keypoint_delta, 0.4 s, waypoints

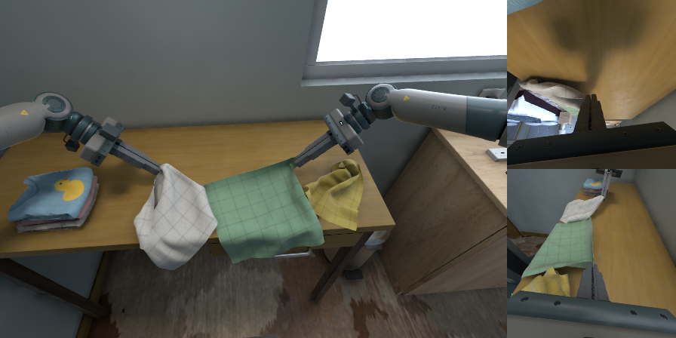R 132 524 486, -73 66 -16, -13 10 99, 2. L -273 519 453, 72 69 -6, -3 12 99, 2. Base. Head -5 49. Camera 1418, 0 75 66, 100 0 0

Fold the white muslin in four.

R493514559505503496505503487 L499513560495504487494504496 B500500500 E500500
